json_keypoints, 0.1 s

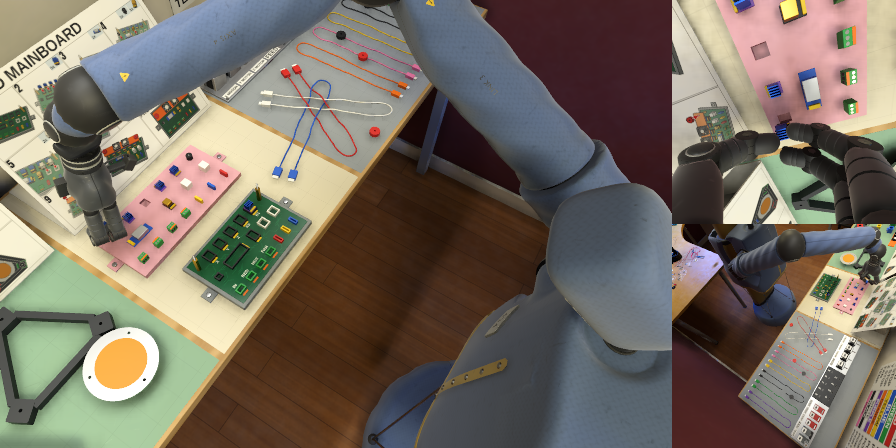R 856 189 788, 7 21 -98, -95 33 0, 3, tips 0 -16 159, 15 12 161, -15 6 159. Base. Camera 233 351 1618, 27 -44 -85, -83 -56 3
{"arm": {"points": [847.5, 163.5, 905.4, 866.9, 184.9, 788.3, 845.3, 192.3, 788.3], "thumb": [0.0, -16.4, 158.9], "index": [15.2, 11.9, 160.9], "middle": [-15.2, 5.9, 158.7]}, "base": [0.0, 0.0, 0.000]}

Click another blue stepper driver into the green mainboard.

{"arm": {"points": [855.4, 159.3, 892.4, 866.0, 185.0, 775.2, 847.1, 191.5, 776.7], "thumb": [0.0, -14.0, 157.6], "index": [15.2, 6.3, 158.0], "middle": [-15.2, 6.2, 158.8]}, "base": [-0.2, 0.0, 0.000]}
